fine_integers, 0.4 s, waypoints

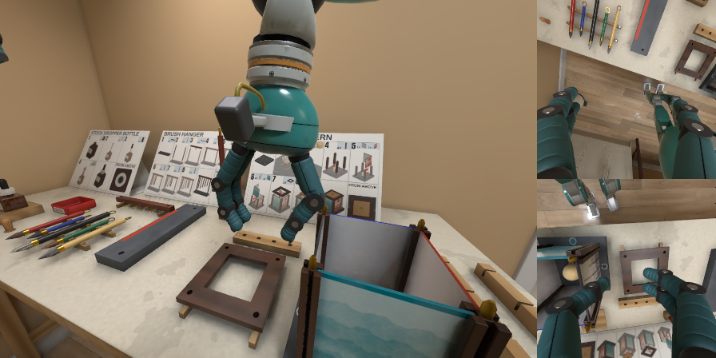R 394 29 178, 2 10 -99, 26 96 10, 45, tips 0 -32 145, 12 31 146, -12 31 147. L 416 420 376, -1 0 -100, 1 -100 0, 126, tips 0 75 145, 12 -74 147, -12 -74 147. Base. Camera 201 8 291, 95 7 -29, 8 -100 0
39416,2893,17781,4168,31035,1587,4522,0,-3176,14538,1151,3053,14637,-1152,3058,14658,41553,42008,37585,-31378,-171,181,12610,0,7514,14544,1151,-7404,14655,-1152,-7404,14655,0,0,0

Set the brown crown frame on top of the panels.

43126,3673,10185,3799,31181,415,4832,0,-3300,14530,1152,3225,14627,-1151,3227,14647,41558,41975,37628,-31422,-21,-3,12610,0,7515,14544,1152,-7404,14655,-1152,-7404,14655,5,19,-1
